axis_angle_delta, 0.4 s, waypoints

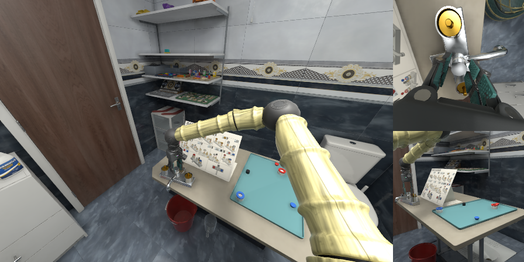R 717 125 98, 0 1 -100, -64 77 1, 41. Base. Camera 141 0 704, 86 0 -51, 0 -100 0

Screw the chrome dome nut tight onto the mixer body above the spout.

position: -0.1 0.0 0.0; rotation: 0.00 0.02 1.00 2.0
base: 0.0 0.0 0.0
